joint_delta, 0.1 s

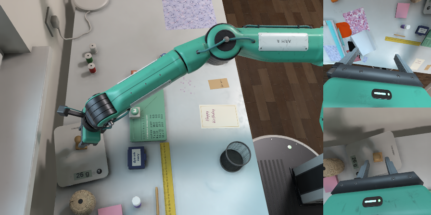R joints 93 5 -115 36 -82 55 -149, 901 -110 838, 45 2 -89, 5 -100 1, 48. L joints 116 42 -101 85 108 -98 42, 638 273 1059, 0 0 -100, 0 -100 0, 110. Torso joints 517. Camera 687 217 1694, -5 -44 -90, -100 6 3

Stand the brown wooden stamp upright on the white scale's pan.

R549521481558520516524500 L499501500501499501500500 T501
